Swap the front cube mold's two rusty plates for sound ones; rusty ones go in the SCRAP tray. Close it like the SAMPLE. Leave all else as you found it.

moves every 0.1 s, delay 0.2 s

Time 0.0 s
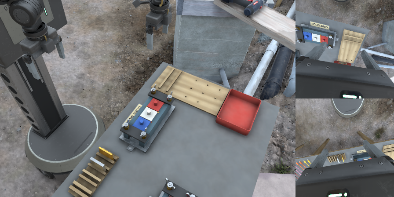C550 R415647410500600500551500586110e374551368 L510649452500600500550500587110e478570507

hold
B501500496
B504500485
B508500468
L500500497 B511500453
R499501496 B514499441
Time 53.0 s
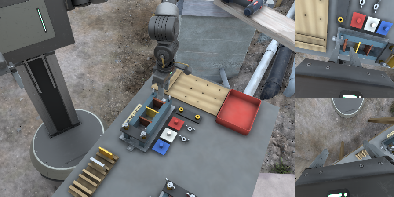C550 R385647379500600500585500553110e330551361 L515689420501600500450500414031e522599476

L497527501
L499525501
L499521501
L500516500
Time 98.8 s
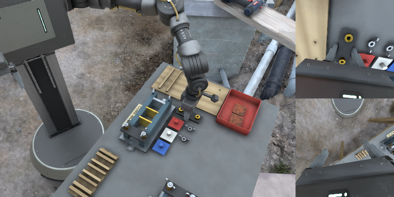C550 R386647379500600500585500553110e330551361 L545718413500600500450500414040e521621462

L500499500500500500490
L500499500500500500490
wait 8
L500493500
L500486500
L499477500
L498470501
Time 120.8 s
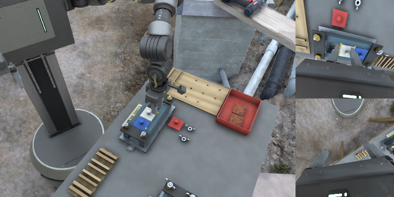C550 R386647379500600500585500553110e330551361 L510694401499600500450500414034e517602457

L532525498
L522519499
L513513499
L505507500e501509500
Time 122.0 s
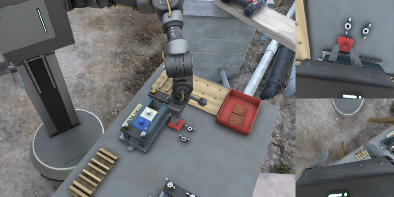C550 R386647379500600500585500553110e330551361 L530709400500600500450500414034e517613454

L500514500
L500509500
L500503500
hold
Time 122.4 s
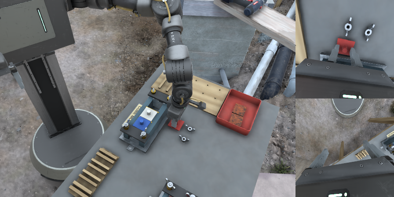C550 R386647379500600500585500553110e330551361 L530715400500600500450500414034e517616453

L500500501500500500466
L500500500
hold
hold
hold
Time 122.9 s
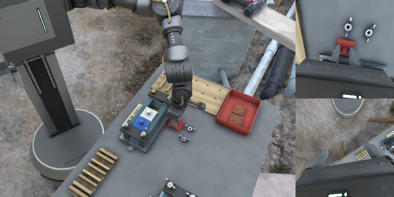C550 R386647379500600500585500553110e330551361 L530715400500600500450500414020e517617453

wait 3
L500495500
L500488500
L499477500
L499470501
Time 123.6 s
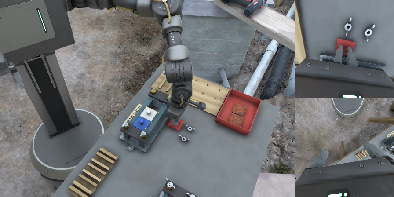C550 R386647379500600500585500553110e330551361 L530714400500600500450500414014e517617453

L498465502
L497463503
L495462503
L493463505
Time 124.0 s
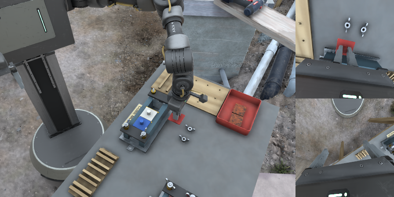C550 R386647379500600500585500553110e330551361 L530704400500600500450500414014e518610455

L486467509
L479474514e502481517
L470494519
L466513522
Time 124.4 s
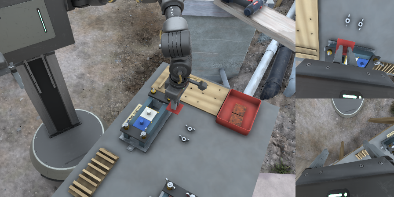C550 R386647379500600500585500553110e330551361 L527690402500600500450500414014e518602460

L467525521
L472524517
L480519513500500501500
L487512508
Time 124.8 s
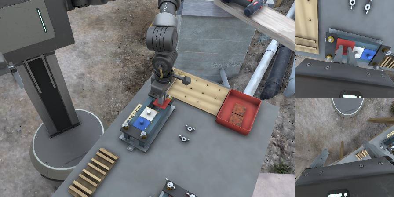C550 R386647379500600500585500553110e330551361 L513693411501600500450500414014e520602467

L494506504
hold
L500500500
hold
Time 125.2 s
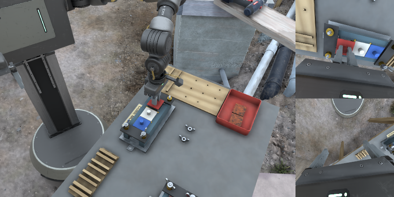C550 R386647379500600500585500553110e330551361 L509697414500600500450500414014e521605469

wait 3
L500500500
L500502500
L500504500
L500504500
L500504500
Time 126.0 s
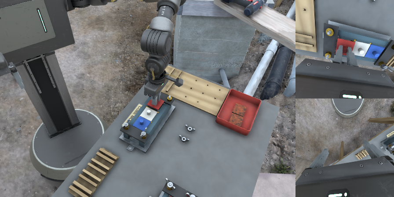C550 R386647379500600500585500553110e330551361 L509697414500600500450500414014e521605469

L500504500
L500505501
L500504501
L500503500
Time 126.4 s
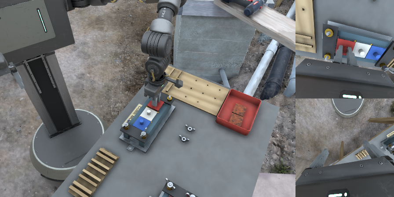C550 R386647379500600500585500553110e330551361 L509699414500600500450500414014e522606468

hold
L500501500500500500520
hold
hold
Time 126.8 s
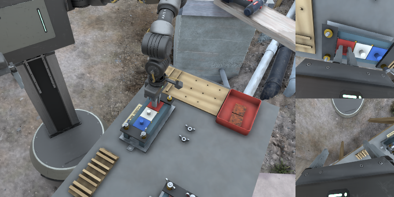C550 R386647379500600500585500553110e330551361 L509701414500600500450500414014e522607468

hold
hold
hold
L500494500
L503489498
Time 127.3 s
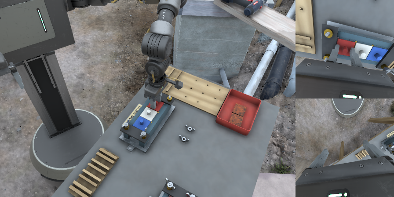C550 R386647379500600500585500553110e330551361 L509701414500600500450500414034e522607468

L511484493
L521485488
L530492483e495492488
L536503479
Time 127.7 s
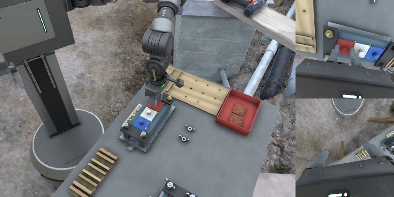C550 R386647379500600500585500553110e330551361 L510697413500600500450500414034e521606468

L540513477
L542518476
L542519477
L541520477
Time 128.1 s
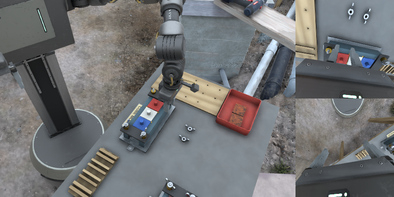C550 R386647379500600500585500553110e330551361 L522696406499600500450500414034e519605461

L535520481
L527518485
L517516490
L509514495
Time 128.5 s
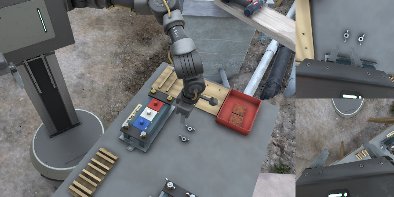C550 R386647379500600500585500553110e330551361 L539705396499600500450500414034e514613448

hold
L500503500
L500500500
hold
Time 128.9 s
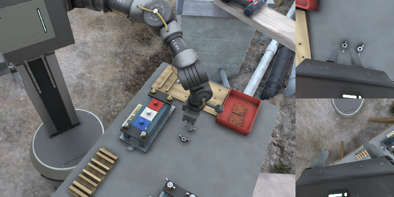C550 R386647379500600500585500553110e330551361 L544710394499600500450500414034e511618442

hold
L500503500500501499500
L500507500
L500514500500502500500
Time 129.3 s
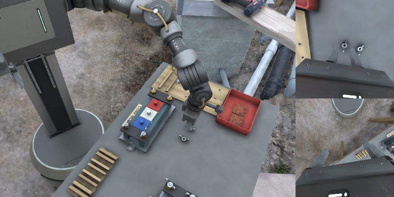C550 R386647379500600500585500553110e330551361 L544710393500600500450500414034e511618442

L501518500
L501517500
L500512500
hold
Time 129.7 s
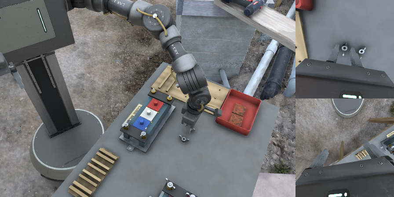C550 R386647379500600500585500553110e330551361 L544715393500600500448500415034e510622441

hold
L500499500
L500500500500500500466
hold
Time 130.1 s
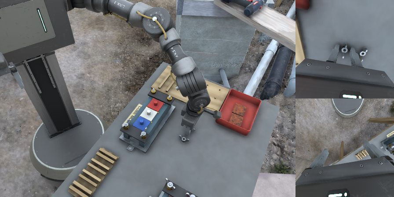C550 R386647379500600500585500553110e330551361 L544718393500600500448500415034e510624440

hold
hold
hold
hold
